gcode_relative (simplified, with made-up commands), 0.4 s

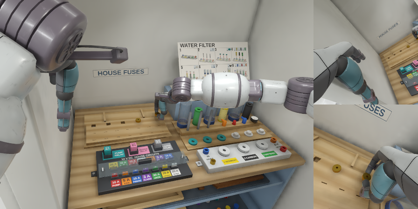R 904 -65 52, 8 14 -99, 97 -22 5, 10, tips 24 36 133, 26 77 135, 9 55 79. L 575 360 410, 25 9 -96, -97 9 -24, 119, tips 22 14 152, 30 -130 154, 6 -130 154. Base. Camera 132 362 650, 75 -41 -52, -44 -90 7

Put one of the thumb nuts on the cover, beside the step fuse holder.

T1 G91 G1 X-75.8 Y7.8 Z27.2 A-0.4 B0.1 C-3.3 S0.0
